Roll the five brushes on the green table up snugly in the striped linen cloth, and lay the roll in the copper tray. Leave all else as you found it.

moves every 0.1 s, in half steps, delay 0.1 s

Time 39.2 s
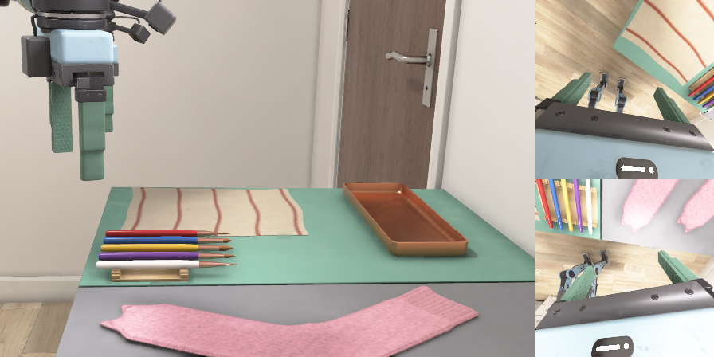C515 R456543420499600499548500412110e407489361 L435554531500600500549500413110e374499578

hold
B504500497
B513501489
B525502478
B537503467
B548503459
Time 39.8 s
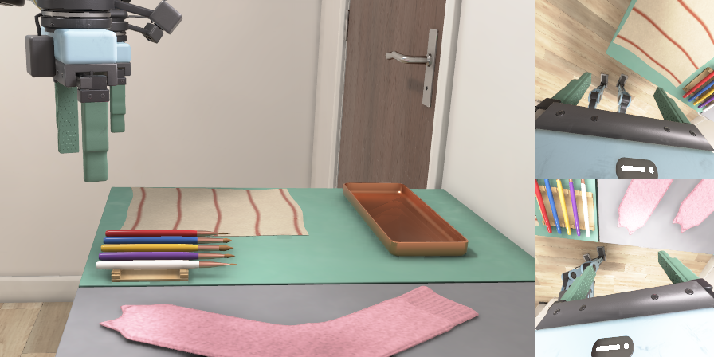C515 R458543418500600500544500410110e407489361 L443554529501600500545500411110e382499579

B556503452
B561503448
B563503445
B562503446
B559503449
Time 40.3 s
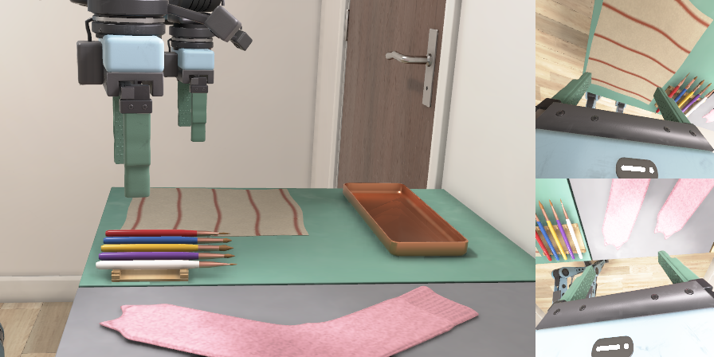C515 R473543408499600500526500404110e411489362 L478554521500600500527500404110e425499581

B553503454
B545503460
B534502469
B522501480
B510501491
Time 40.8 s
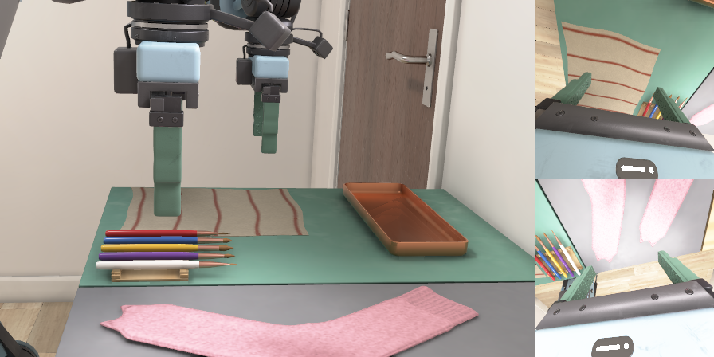C515 R482543399499600500511500401110e414489363 L505555509500600500512500401110e464499576

hold
hold
hold
hold
hold
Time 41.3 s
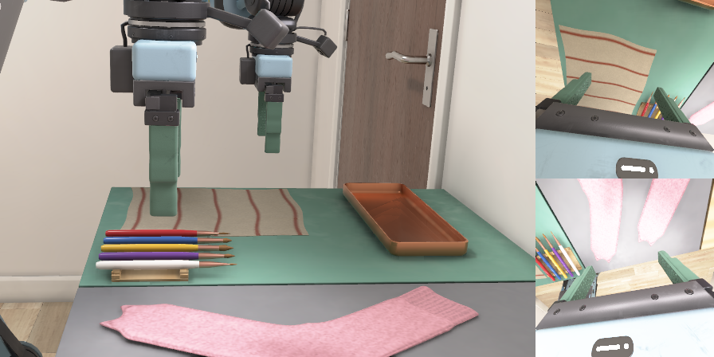C515 R481543398499600500511500401110e414489363 L505554508500600500511500401110e467499575

hold
hold
R493508522500500500460e505546504 L499500514500512500460
R490514544500500500460e515572510 L498500530500524500460
R492516557500500500460 L499502537500528500460
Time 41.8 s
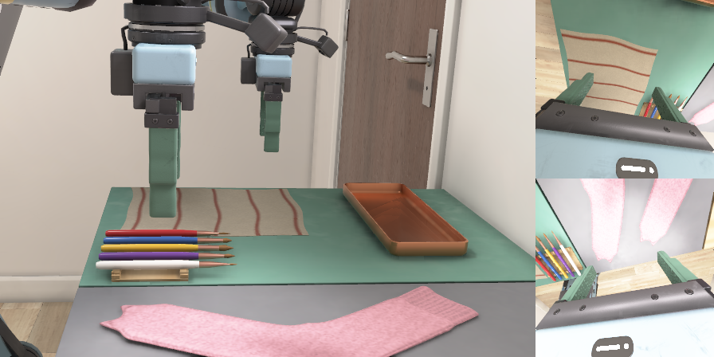C515 R481544401499600500511500401101e414492363 L505554510500600500505500400096e467499576

R492514557500500500460 L499500537500528500460
R486522571500498500460 L499500548500536500460
R479530595500498500460e541554526 L497500565500550500466
R477534613500500500469e554544532 L495502575500558500500
R477532614e559544538 L496500577500560500500
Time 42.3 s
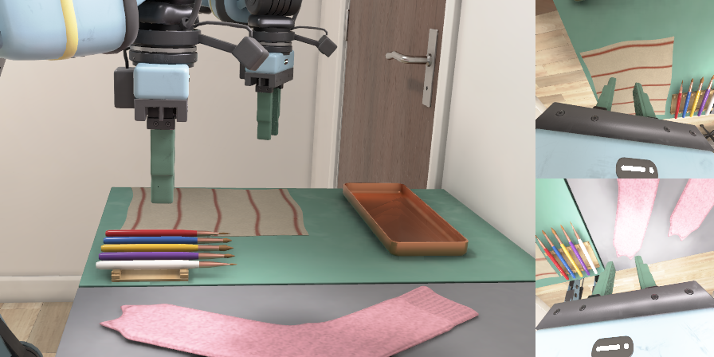C515 R477551422499600499511499401029e422510368 L505554524501600500468500405026e465499589

R477534614e566542546 L498500576501560502500
R477536613503498501500e569536552 L496502577501560502500
R477534614e572530559 L496500577500560500500
R476534615e574524567 L496500577500560500500
R475534614e575520576 L498502576500560500500
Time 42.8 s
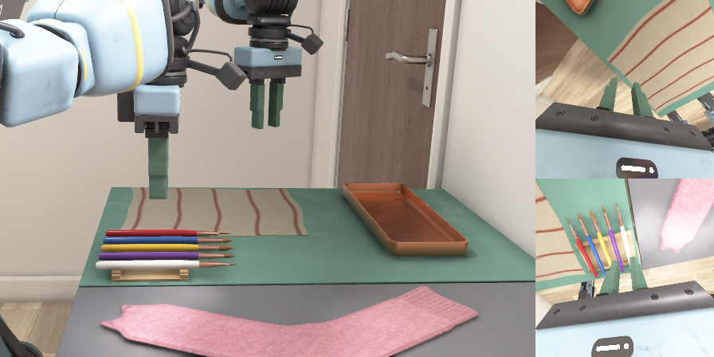C515 R471560453500600500512500401019e440520381 L503555545500600500422500437026e459497606

R476536611e570524583 L498502576500560500500
R480530593500498500500e556518574 L495502575501560502500
R484520568e537512557 L497500574501558502500
R491510539 L499498553500542500500
L498500522
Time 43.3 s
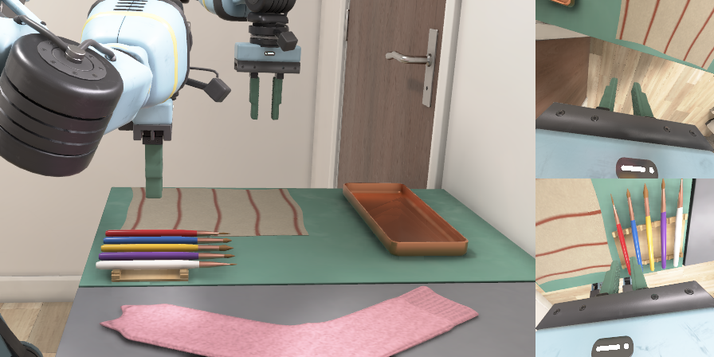C515 R466567477500600499513499401019e457525401 L503555566500600500401500486026e451495620

hold
hold
R499522494
R499542489
R501550488
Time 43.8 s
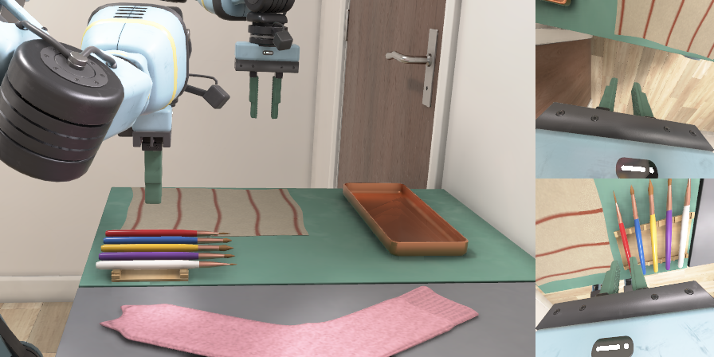C515 R465570477500600500513500401019e457526402 L503555567500600500400500490026e449495622

R501548490
R502542495
R499532498500500500488
R500518500
hold
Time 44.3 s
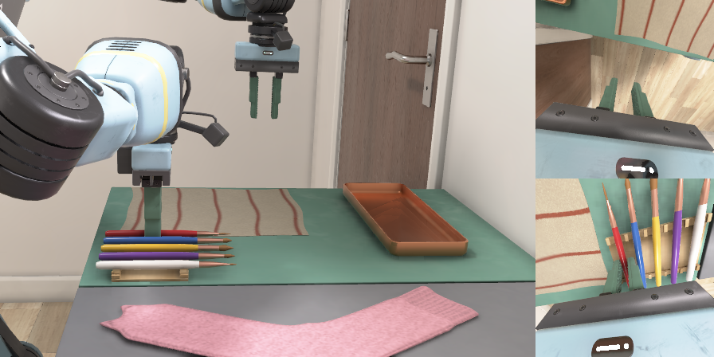C515 R466581476500600500513500401010e453530400 L503555567500600500401500490026e449495622

hold
R500500500
R500488500
R506472506500494500500
R538462532500466500500
R574464562500438500500
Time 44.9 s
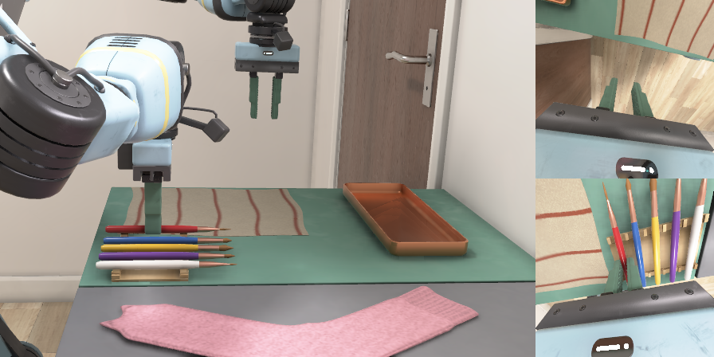C515 R466578476500600500514500401010e454529400 L503555567500600500401500490026e449495622

R592478578499424498500e568468579
R595492580499420498500
R595498580500420500500
R595500580502420499500
R595508580502420499500
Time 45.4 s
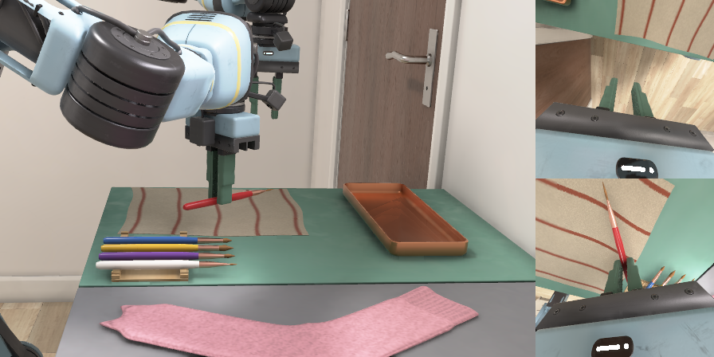C515 R490573495499600499573500432010e470522422 L503555567500600500401500490026e449495622

R591516576501420497500
R567526557501420497500
R541536535499426498500
R519536515499454498500
R505530502501482497505
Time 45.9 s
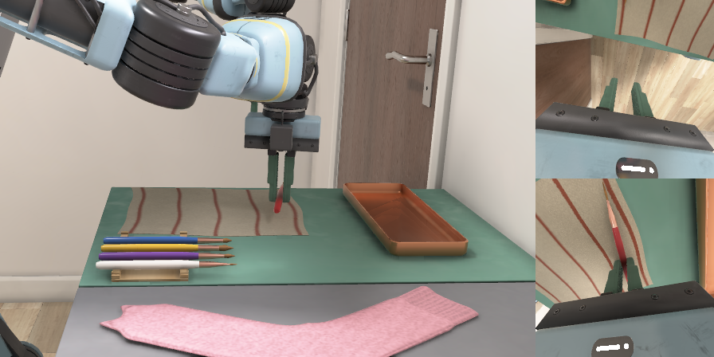C515 R510579513499600499600501499010e475517444 L503555567500600500401500490026e449495622

R501518497
hold
hold
R498502501
hold
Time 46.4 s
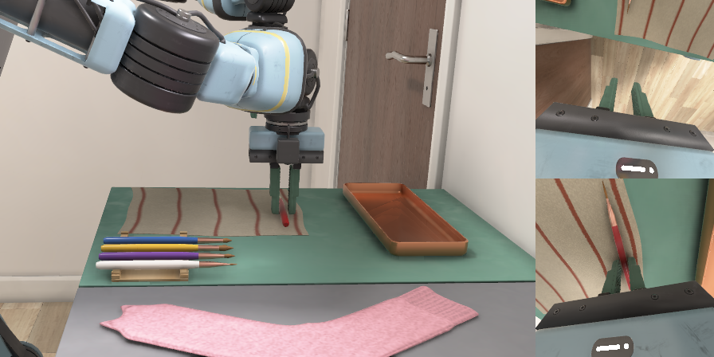C515 R510583513500600500600500507015e475518445 L503555567500600500401500490026e449495622

hold
R500484500
R495466496500506500500e508480489
R475448475501528502500
R451444451501552502504
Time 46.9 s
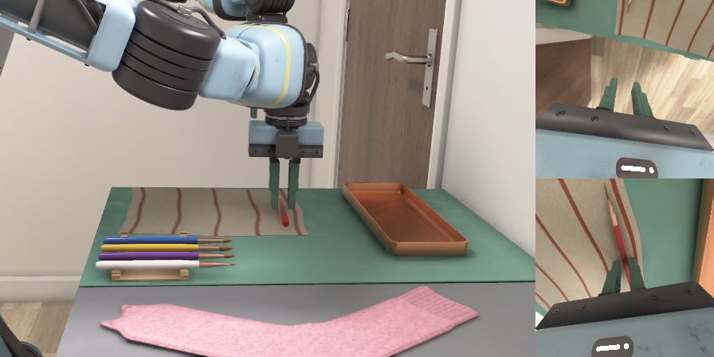C515 R510580513501600500600499505015e475517444 L503555567500600500401500490026e449495622

R434462431500564500500
R424482423500568500500
R423496421501568502500
R422500422499568503500
R421502420499568503500e459514415
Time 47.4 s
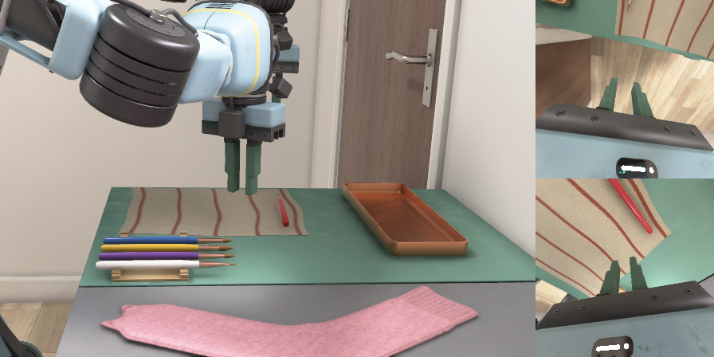C515 R493571495501600500587499451019e471519421 L503555567500600500401500490026e449495622

R422502419501566502500e454510414
R422504419501566502500e446510416 L500500500
R424508423499568503500e442508422
R441512441499566503500
R460514460501562502500
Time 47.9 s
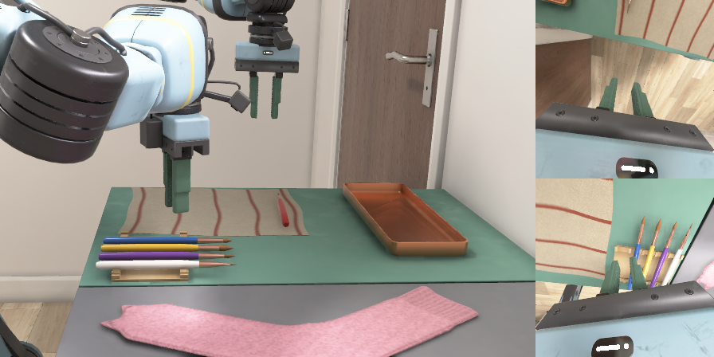C515 R472571474501600500541500409019e457522398 L503555567500600500401500490026e449495622

R481510481500538500500
hold
R500500500498502501500
R500500500
hold
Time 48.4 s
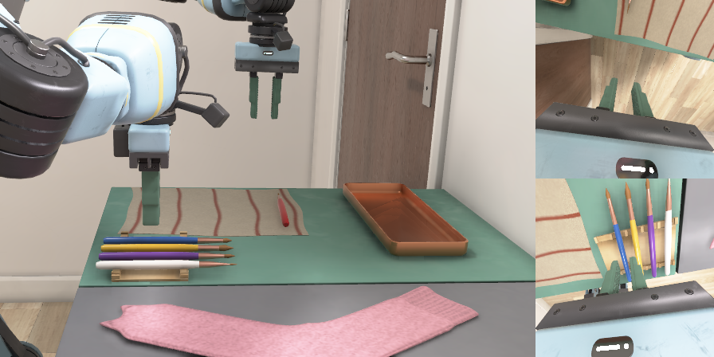C515 R466573468500600500513500401019e452524393 L503555567500600500401500490026e449495622

R500504500
R498518501
R498534501
R499538503
R498530501500500500488
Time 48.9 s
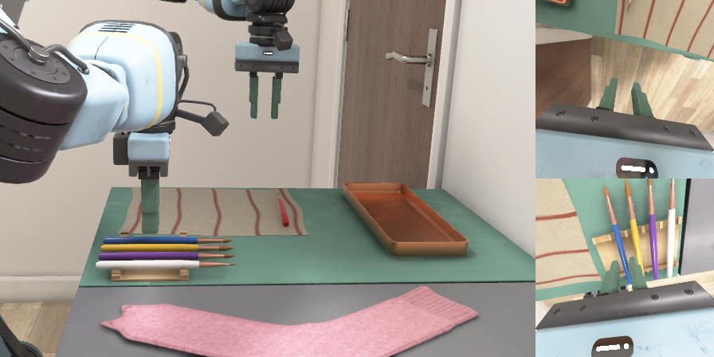C515 R466577469500600500513500401019e451525393 L503555567500600500401500490026e449495622

R500518500
hold
hold
R500502500
R500488500
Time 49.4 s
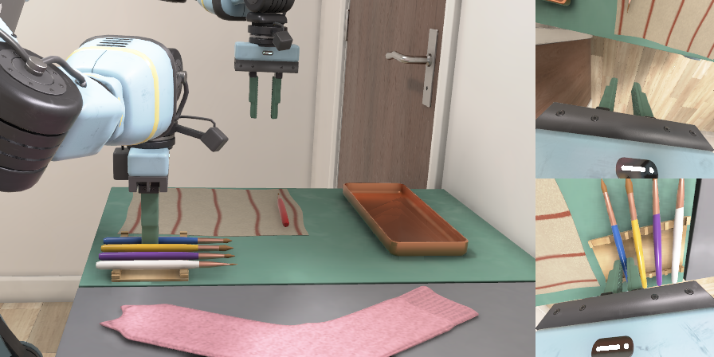C515 R466581469500600499513500401010e450527394 L502555567500600500401500490026e449495622

R506472506502496499500
R534462538502468499500
R564464572500436500500
R582478592498422501500e577482593
R583492596498420501500e569478599
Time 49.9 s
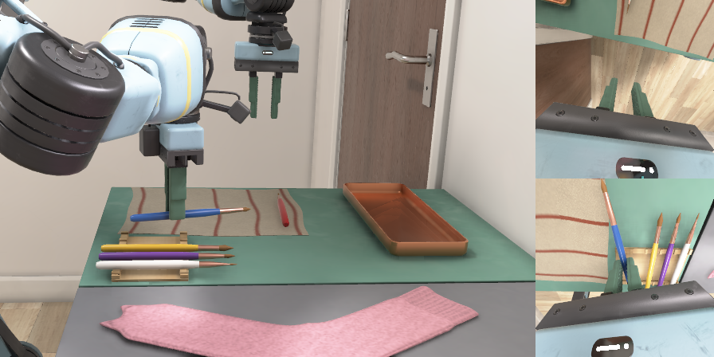C515 R475574479500600500543500410010e458525401 L503555567500600500401500490026e449495622

R582498594499420498500e558478599
R582500594501420497500
R582508594502420499500
R580516589502420499500
R558528566499420498500
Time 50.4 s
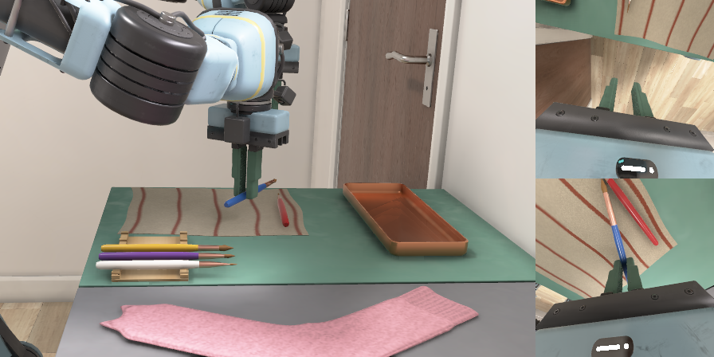C515 R498574505499600500593501464010e473519429 L503555567500600500401500490026e449495622

R535536540501426497500
R516536517501454497500
R505532502501484497505
hold
R499506498500500500500
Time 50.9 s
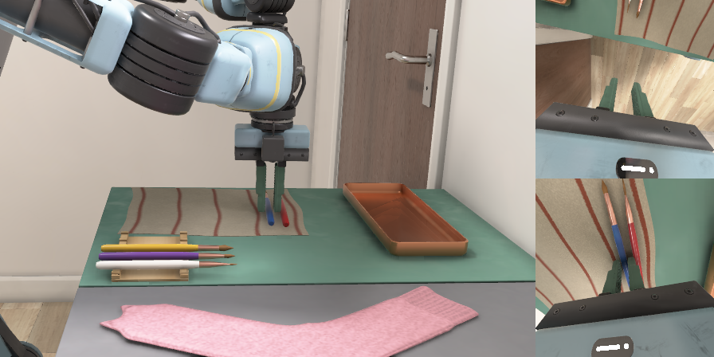C515 R505583513500600500600500506015e475519442 L503555567500600500401500490026e449495622

hold
hold
hold
R500486500
R497468495500506500500
R479448470500528500500e506480456
